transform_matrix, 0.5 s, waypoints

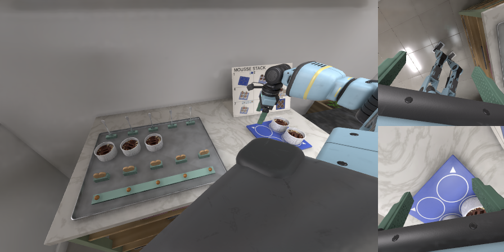R 338 -673 125, 0 -1 -100, 54 -84 1, 98. L 303 332 335, -1 0 -100, 49 -87 -1, 110. Base. Head -39 42. Camera 149 -53 536, 57 -47 -67, -64 -77 0
right matrix: 0.842 0.539 0.001 0.338 0.539 -0.842 -0.013 -0.673 -0.006 0.012 -1.000 0.125; gripper: 0.098
left matrix: 0.870 0.492 -0.010 0.303 0.493 -0.870 0.003 0.332 -0.008 -0.007 -1.000 0.335; gripper: 0.110
base: 0.000 0.000 0.000
head: -0.689 0.733

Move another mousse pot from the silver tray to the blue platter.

right matrix: 0.709 0.706 0.001 0.437 0.706 -0.709 -0.002 -0.498 0.000 0.002 -1.000 0.131
left matrix: 0.870 0.492 -0.010 0.303 0.492 -0.870 0.002 0.332 -0.008 -0.007 -1.000 0.335
